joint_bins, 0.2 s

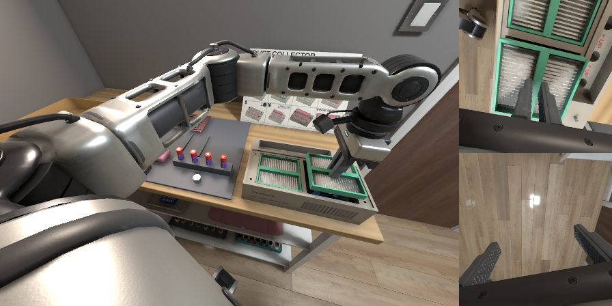R joints -17 121 23 79 -61 98 -128, 398 -479 1091, 0 0 -100, 77 64 0, 110. L joints 94 11 -88 83 94 -93 5, 454 -4 929, 0 0 -100, 92 39 0, 11. Torso joints 345. Base. Head 37 44. Camera 105 50 1223, 57 44 -69, 61 -79 0

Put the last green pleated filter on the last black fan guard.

128 128 128 128 128 128 128 255 126 132 127 137 120 135 133 0 128 128 128 128 128 128
